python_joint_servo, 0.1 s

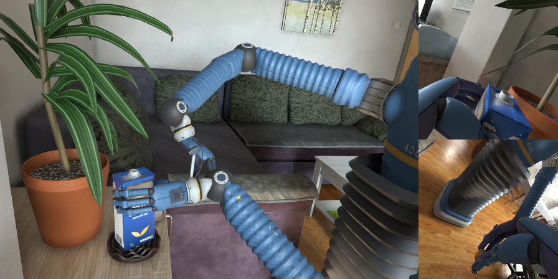R joints 113 39 -118 96 137 -74 -113, 695 -161 120, 9 10 -99, -88 48 -3, 21, tips 15 27 145, 24 62 143, 6 64 142, -11 57 138. L joints 45 10 -44 100 -32 -67 130, 893 -41 166, 83 -48 -27, -53 -84 -14, 97, tips 14 36 134, 24 -76 144, 6 -77 145, -12 -79 139. Torso joints 228. Camera 844 658 558, -20 -92 -33, -98 18 9
right.servo_j([1.978, 0.687, -2.052, 1.672, 2.394, -1.287, -1.980])
right.gripper.move(0.021)
right.move_thumb(0.015, 0.027, 0.145)
right.move_index(0.024, 0.062, 0.143)
right.move_middle(0.006, 0.064, 0.142)
right.move_ring(-0.011, 0.057, 0.138)
left.servo_j([0.793, 0.181, -0.761, 1.747, -0.563, -1.167, 2.261])
left.gripper.move(0.097)
left.move_thumb(0.014, 0.036, 0.134)
left.move_index(0.024, -0.076, 0.144)
left.move_middle(0.006, -0.077, 0.145)
left.move_ring(-0.012, -0.079, 0.139)
torso.move(0.228)

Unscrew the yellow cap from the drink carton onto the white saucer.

right.servo_j([1.918, 0.691, -2.046, 1.605, 2.394, -1.194, -1.922])
right.gripper.move(0.006)
right.move_thumb(0.018, 0.053, 0.143)
right.move_index(0.021, 0.046, 0.137)
right.move_middle(0.006, 0.053, 0.138)
left.servo_j([0.792, 0.180, -0.761, 1.745, -0.558, -1.170, 2.260])
left.gripper.move(0.082)
left.move_thumb(0.015, 0.027, 0.139)
left.move_index(0.023, -0.065, 0.142)
left.move_middle(0.006, -0.071, 0.144)
left.move_ring(-0.011, -0.068, 0.137)
torso.move(0.229)
